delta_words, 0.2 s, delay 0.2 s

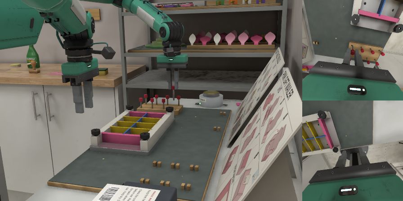R -186 232 858, 0 100 0, -31 0 -95, 40. L 75 277 1270, 1 100 0, -95 1 30, 13. Base. Camera 1231, -1 25 97, 100 4 0

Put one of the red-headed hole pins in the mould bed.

R right 1 near 1 L left 35 up 11 near 92 tipaway 0 close 2 B500500500
